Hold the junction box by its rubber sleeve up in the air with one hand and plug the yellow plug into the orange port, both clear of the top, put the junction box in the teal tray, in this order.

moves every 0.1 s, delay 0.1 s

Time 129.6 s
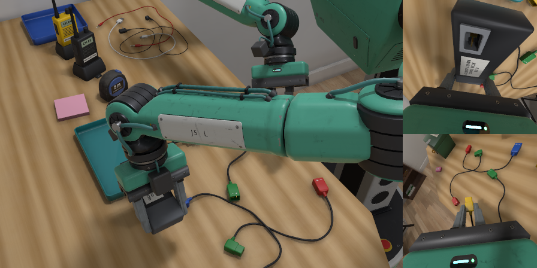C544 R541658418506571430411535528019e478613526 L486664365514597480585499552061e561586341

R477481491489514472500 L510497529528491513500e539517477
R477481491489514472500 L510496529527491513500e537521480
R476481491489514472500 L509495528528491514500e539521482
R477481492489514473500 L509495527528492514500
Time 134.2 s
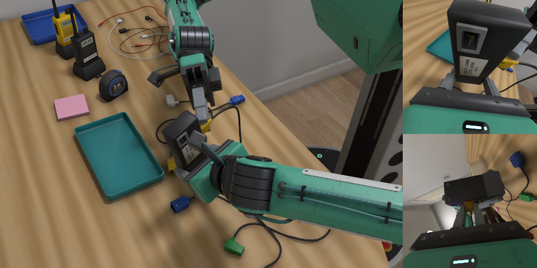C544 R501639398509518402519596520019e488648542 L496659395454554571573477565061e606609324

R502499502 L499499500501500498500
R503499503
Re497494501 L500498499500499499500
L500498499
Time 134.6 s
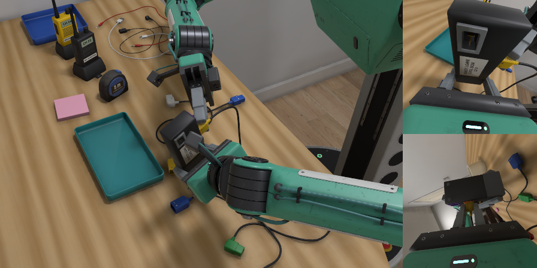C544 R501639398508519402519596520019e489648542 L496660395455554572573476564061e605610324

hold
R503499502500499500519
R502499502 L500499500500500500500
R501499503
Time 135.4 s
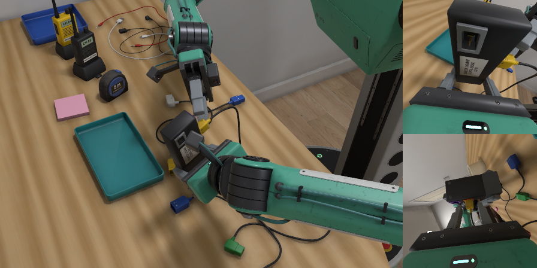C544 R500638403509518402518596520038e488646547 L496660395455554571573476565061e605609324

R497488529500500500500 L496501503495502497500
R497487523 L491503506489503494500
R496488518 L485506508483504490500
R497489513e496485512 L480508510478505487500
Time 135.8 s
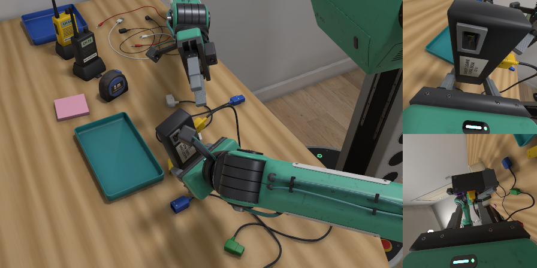C544 R499634415509519402518596520038e487642559 L494660396459561568573478565061e600607324

R499493507 L477508510474506486500
L477506509473506486500
L477505509473506485500e432471533
L477505509473506485500e432473541
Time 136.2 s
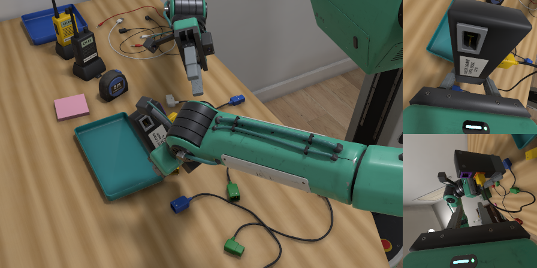C544 R498631418509519402518596520038e486638562 L484664400479587544575485565061e576597331

L477505509473506485500e433476549
L478506509473506485500e437482555
L477506509474507485500e441488561
L477506509474507485500
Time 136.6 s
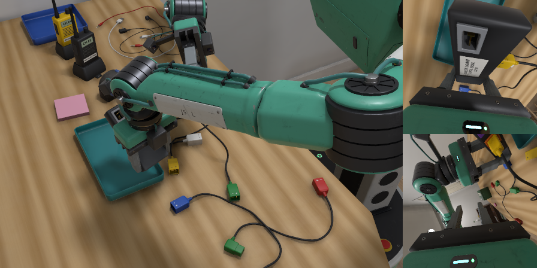C544 R498631418509519402518596520038e486638562 L474667403503600508577493563061e549587350

L478506508475507486500
L480505508477506487500
L483505507480505489500
L486505506484504491500
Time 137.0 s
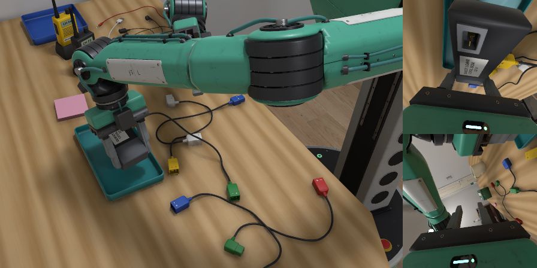C544 R498631418509518402518596520038e486638562 L464670405523593471582498558061e528587378

L490504504488504493500
L494503503492503495500
L498501502496501497500
L500500501
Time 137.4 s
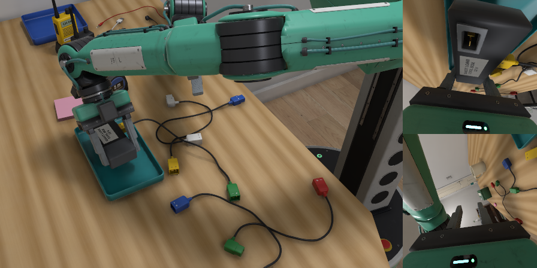C544 R498631418509518402518596520038e486638562 L459671407531582452584500554061e521593395

L501499500500500500500
hold
hold
hold
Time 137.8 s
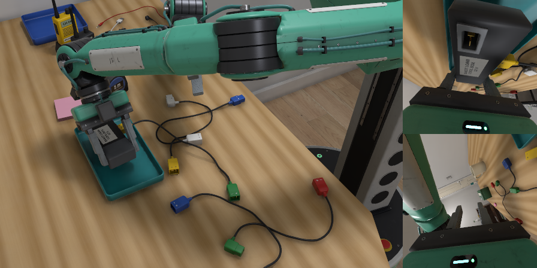C544 R498631418509518402518596520038e486638562 L458672408532581451584500554061e520594397

hold
hold
R503499498 L502499499
hold
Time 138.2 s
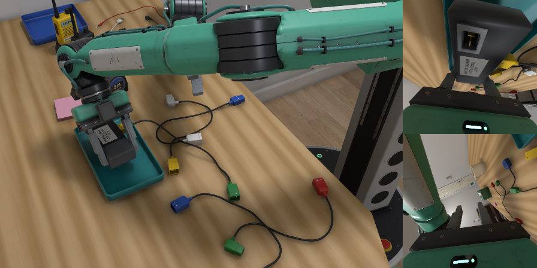C544 R498631418509518402518596520038e486638562 L458672408532581451584499554061e520594397

hold
hold
L501505496500501500500
L502511494500502500500
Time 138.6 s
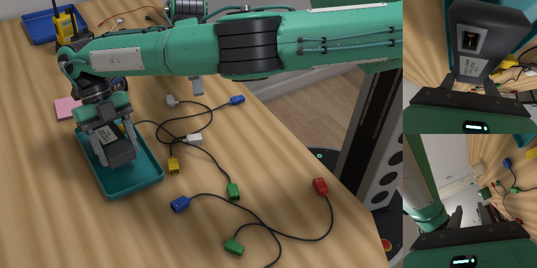C544 R498631418509518402518596520038e486639562 L459672407532581451584499554061e520594397

L502515494e499509503
L501514497
L501511499
L501508500500500501510
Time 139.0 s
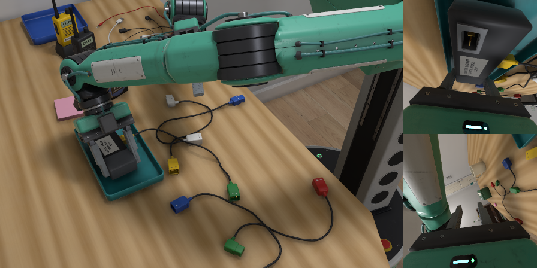C544 R498631418509518402518596520038e486639562 L459679405531581450585499552061e520597397

L501504500500500501509
hold
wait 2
L502499499
hold
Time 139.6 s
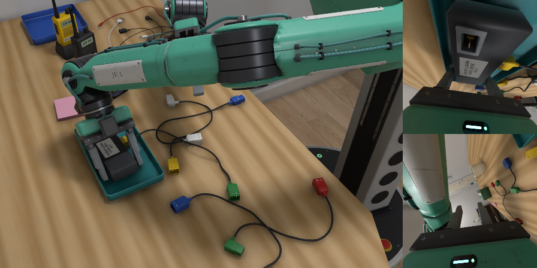C544 R498631418509518402518596520038e486639562 L459680405531581450585500552070e520598397

hold
hold
L501485500
L500471501
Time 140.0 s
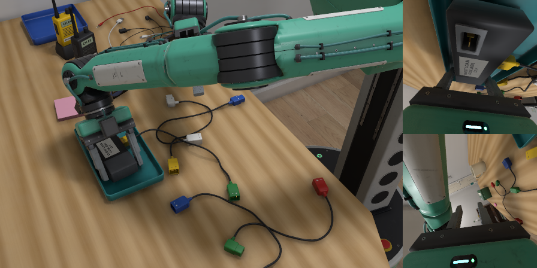C544 R498631418509518402518596520038e486639562 L459680405531581450585500552070e520598397

L498460505
L496459510e498482510
L493462513e497483517
L492469514e498489518
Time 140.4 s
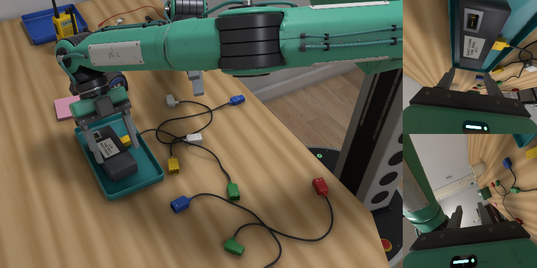C544 R498631418509518402518596520038e486639562 L457666407530581450585500552070e520590397

L494477512
L496484508
L499491503
hold
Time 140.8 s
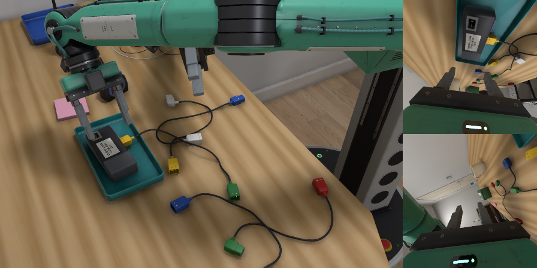C544 R498631418509518402518596520038e486639562 L454656412531581451585500552070e520586403

hold
hold
hold
hold
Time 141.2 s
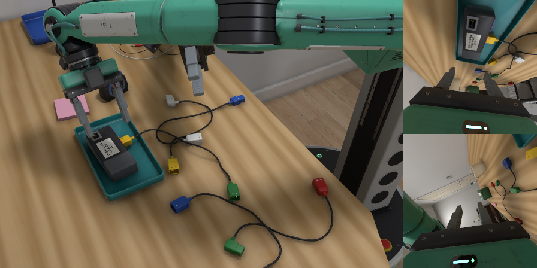C544 R498631418509518402518596520038e486639562 L454655413531581450585500552070e520586403

hold
hold
hold
hold
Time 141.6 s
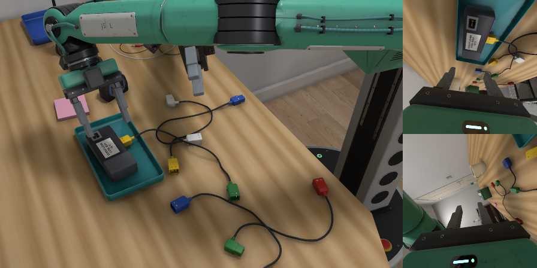C544 R498631418509518402518596520038e486639562 L454655413531581450585500552070e520586403

done
